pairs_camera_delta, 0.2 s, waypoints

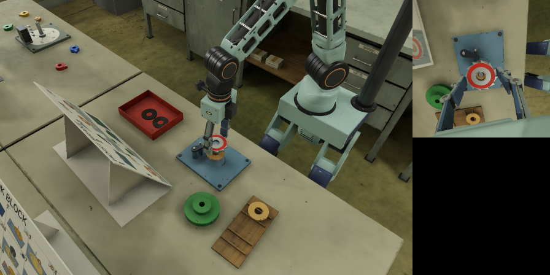R 32 8 973, -2 67 74, 57 -60 56, 77. Base. Camera 835, 0 -67 -74

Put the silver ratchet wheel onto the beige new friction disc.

position x=+0 y=+9 z=+9 rotation rx=+0.0 ry=+0.0 rz=+0.0 grip=-6 | base forward=+0 left=+0 turn_left=+0.0
